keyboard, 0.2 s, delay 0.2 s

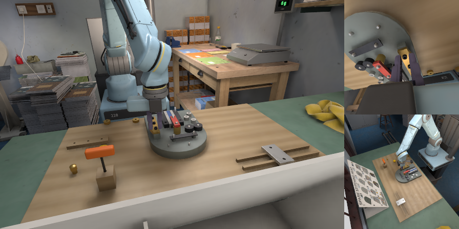R -53 272 491, 0 100 0, -100 0 -6, 15. Camera 349, -2 44 90, 100 4 0

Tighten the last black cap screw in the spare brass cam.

> a2 w3 q25
